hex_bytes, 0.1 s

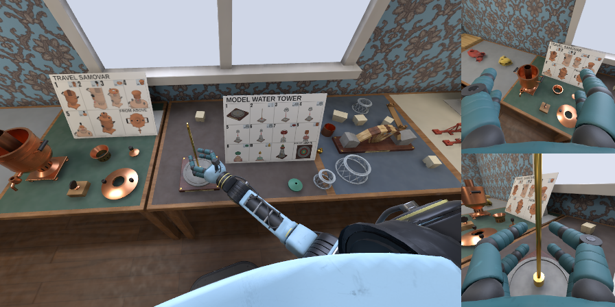R -130 586 406, -74 1 67, 67 0 74, 28, tips 19 -22 131, 19 23 131, -19 22 131, -19 -22 131. L -604 213 170, -43 38 82, 88 0 47, 112, tips 19 66 131, 19 -66 131, -19 -66 131, -19 66 131. Base. Head -18 54. Camera 721, 0 81 59, 100 0 0

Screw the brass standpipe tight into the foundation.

8D380F7DC7FE6F27F8BFC800800800800800800800800800800800800800800800800800800000800800800800800800800800800800800800800800800800800
